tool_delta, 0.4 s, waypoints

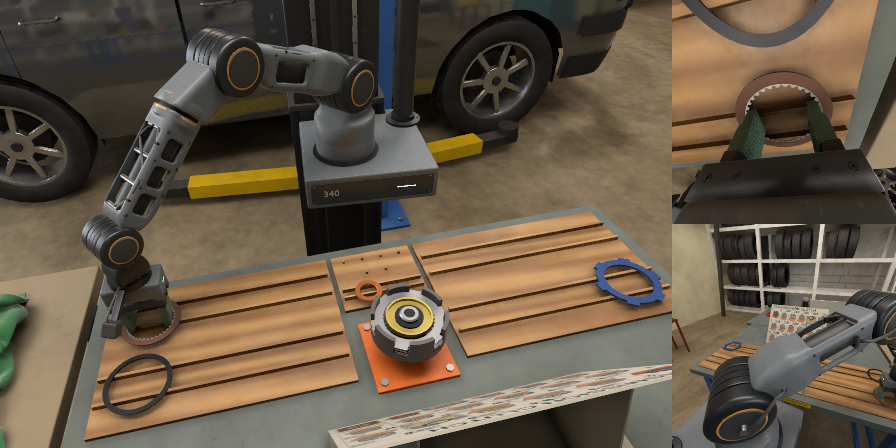R -376 651 533, 0 100 -1, -98 0 -21, 54. Base. Camera 673, -3 64 77, 100 5 0

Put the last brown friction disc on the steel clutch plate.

R505486480500500500503
